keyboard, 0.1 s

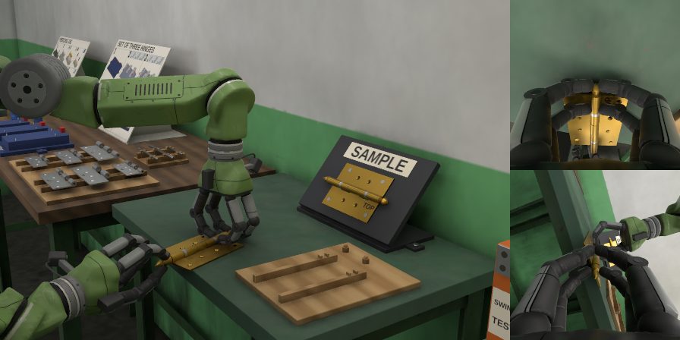R -163 404 888, 61 -1 79, 21 -96 -18, 0, tips 18 -6 146, 18 7 146, -18 13 147, -18 -13 147. L -54 415 987, -3 100 -3, 75 0 -66, 4, tips 19 11 130, 18 -10 130, -18 -11 130, -18 12 130. Base. Camera 415, 0 28 96, 100 0 0

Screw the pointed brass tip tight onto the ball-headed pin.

R> d1 r2 i6 j6 L> x4
